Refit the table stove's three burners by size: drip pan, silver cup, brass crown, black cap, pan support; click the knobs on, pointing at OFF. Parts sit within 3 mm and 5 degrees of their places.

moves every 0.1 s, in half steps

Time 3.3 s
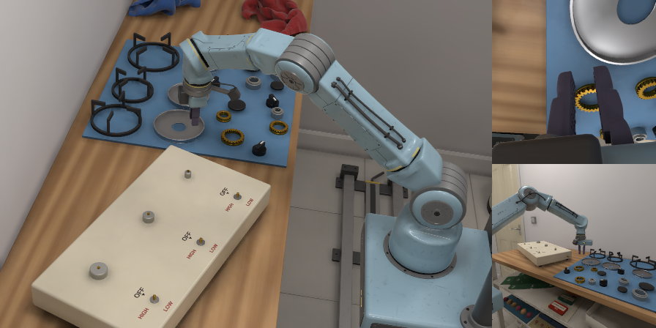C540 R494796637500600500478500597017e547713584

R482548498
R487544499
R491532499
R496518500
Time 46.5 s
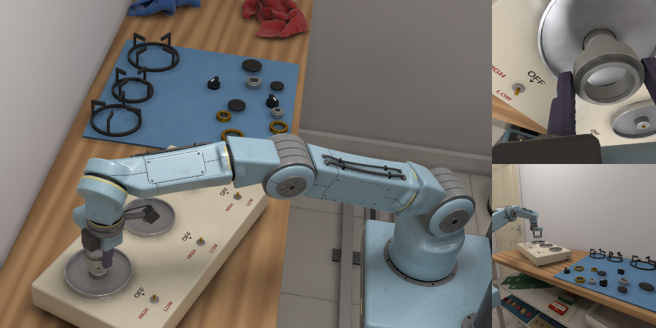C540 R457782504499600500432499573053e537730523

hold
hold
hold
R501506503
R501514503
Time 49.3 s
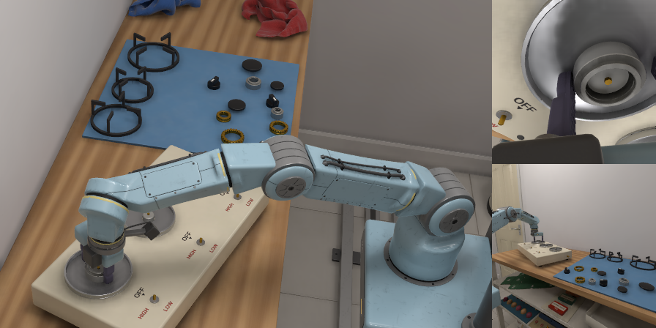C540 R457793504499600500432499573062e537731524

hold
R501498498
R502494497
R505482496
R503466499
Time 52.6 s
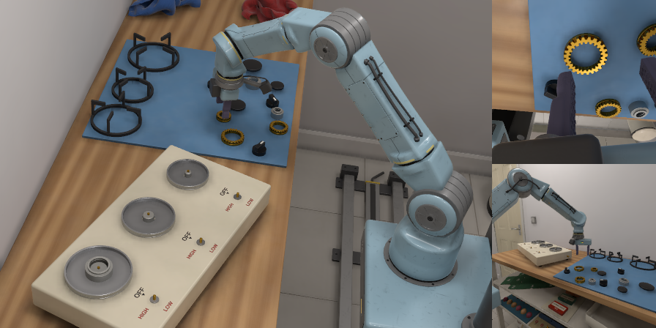C540 R513791643498600500477499597053e564700592

R540516601500510500500
R538516600500510500500
R541516600500510500500
R540516601500510500500
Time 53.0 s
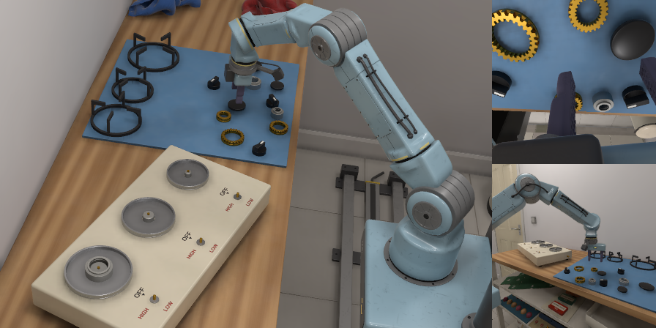C540 R522795665499600500484500599053e565708605

R539516599500510500500
R539518599500510500500
R537520598500508500500
R537520595503508499500
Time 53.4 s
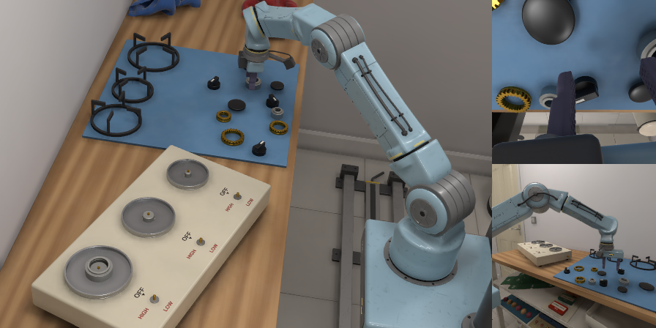C540 R531798686499600499491501600053e569719620

R532522584503506499500
R524520563500504500500
R513514535
R506506513
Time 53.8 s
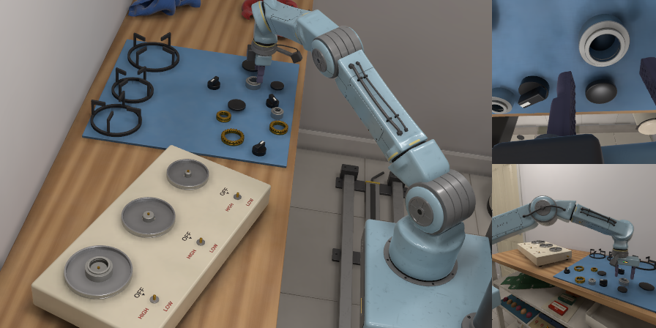C540 R536803700499600500495500600053e572731629

hold
R500500500
hold
R493502500
R481510500
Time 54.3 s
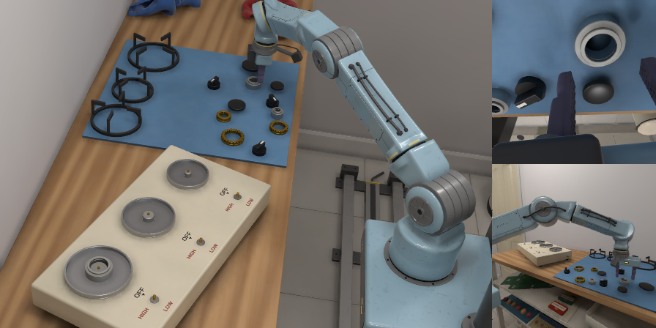C540 R536803701499600500495500600053e572732630

R478520500
R486530500
R496532500
R498526499
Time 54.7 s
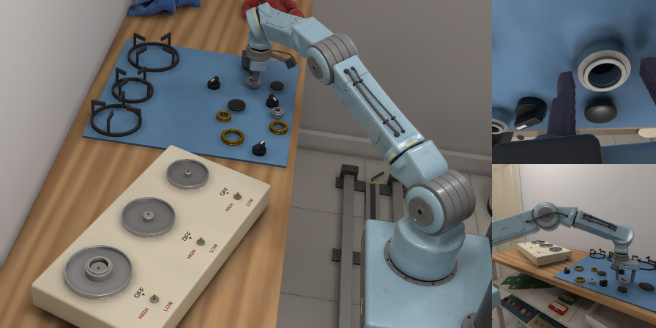C540 R533808701499600500495500600053e570737631

R499516502500500500494
R500508504
R501502506
R501498503
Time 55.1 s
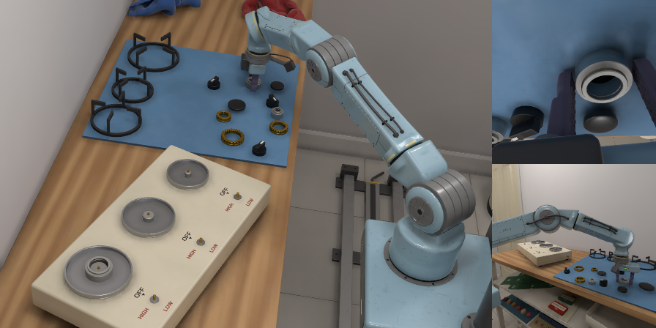C540 R533811701499600500495500600047e570739631

hold
hold
R500500500500500500493
hold
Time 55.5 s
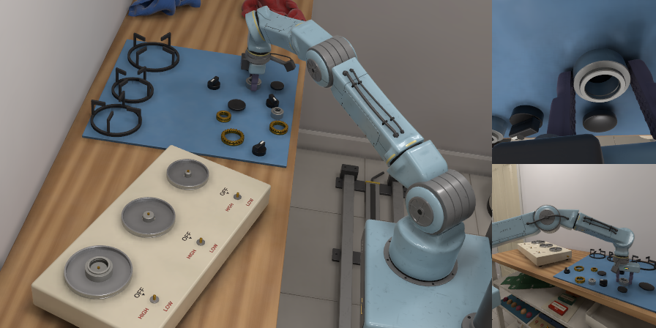C540 R533810702499600500495500600043e570739631

hold
hold
R500490500500500500496
R499472497
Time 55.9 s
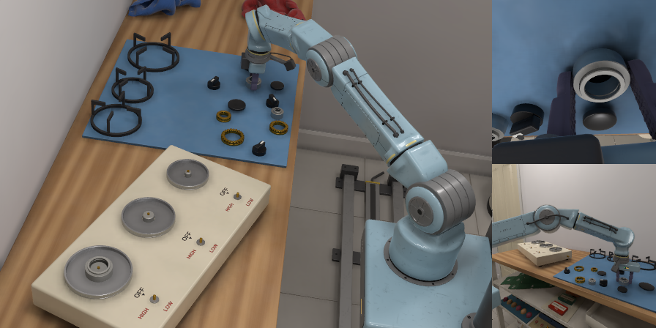C540 R533809702499600500495500600043e570739631

R492458476
R480454442
R468458416
R465466406e475424427
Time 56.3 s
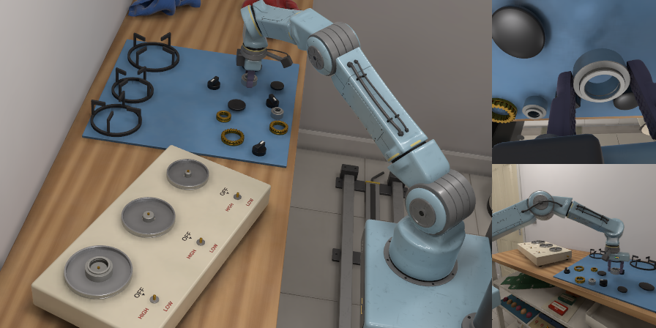C540 R528800688499600500495500600043e568725623

R464472401500500500500
R464476401
R463476398
R462478400
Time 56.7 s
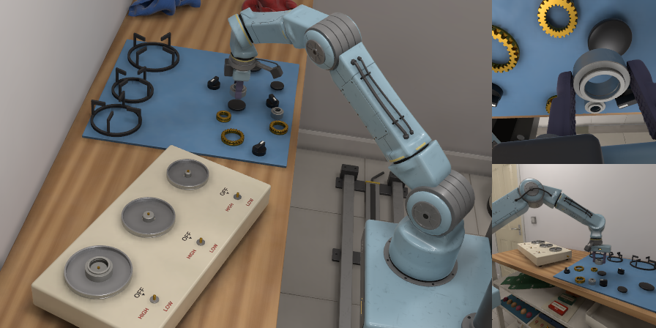C540 R520795666499600500495500600043e563711607

R462480400
R462482400
R461482397
R463482398
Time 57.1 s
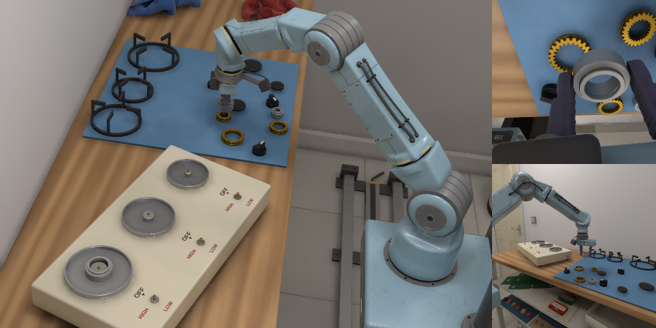C540 R511791644499600500495500600043e561703593

R463484398
R464486401
R461486397
R461486397e493484436
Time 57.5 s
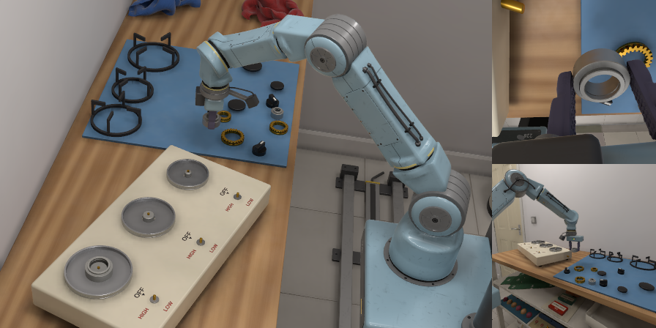C540 R503787622499600500495500600043e560697579

R461486397e493488436
R461488397e493490441
R463488398e494492446
R461488397499500502500e494496446
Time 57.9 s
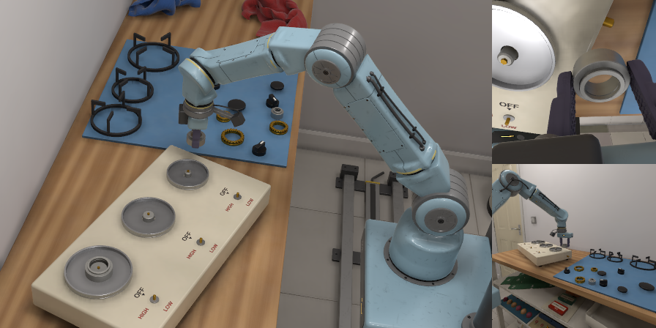C540 R495785600499600501495499600043e559695566

R462490400
R462492400
R463494395
R463494398
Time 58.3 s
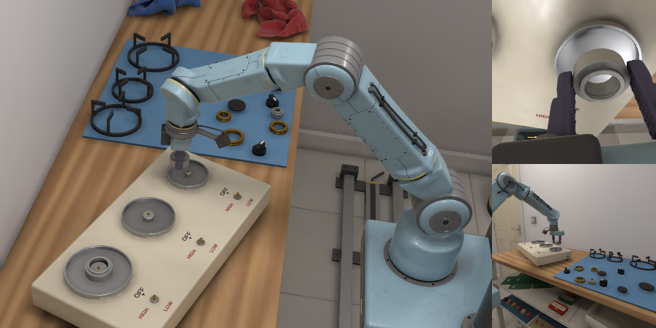C540 R486783578499600500495500600043e557696555

R461494397
R463496395
R461502397
R462504400
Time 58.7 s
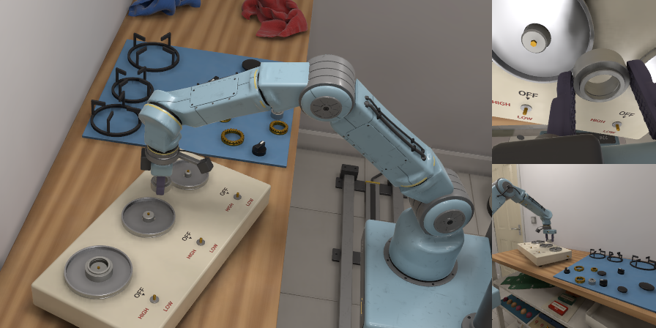C540 R478783555499600501495499600043e554699545

R470510417
R478516441
R488516466
R494508487
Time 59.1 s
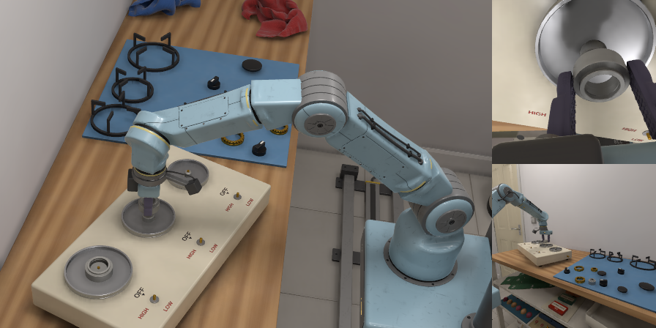C540 R474786544499600500495499600043e550704538

hold
hold
hold
hold
R500510500
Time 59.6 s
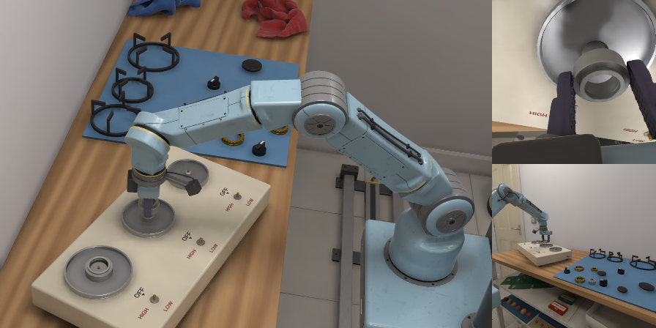C540 R474786544499600500495500600043e550704538

R503522499
R501530498
R500528500
R499522502
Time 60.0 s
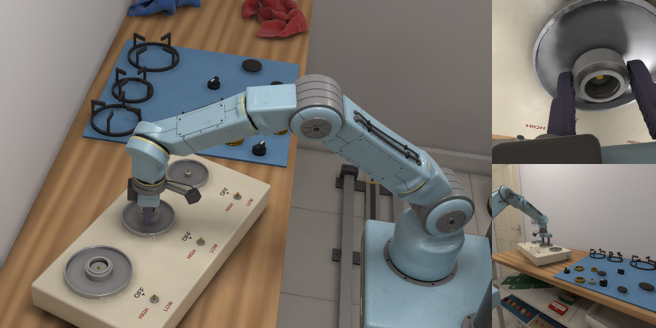C540 R474792544499600500495499600043e549706538

R500516500
hold
hold
R500504500500500500510
